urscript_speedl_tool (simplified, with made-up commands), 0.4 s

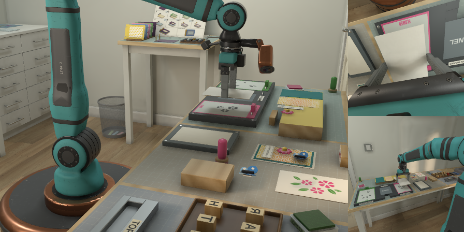R 172 331 1223, 0 100 -1, 33 1 94, 105. Base. Camera 422, 0 32 95, 100 0 0

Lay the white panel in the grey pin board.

speedl(in_tool([0.022, 0.240, 0.002, 0.00, 0.00, 0.00]), a=5)
rq_move(15)
set_base([0.000, 0.000, 0.000])
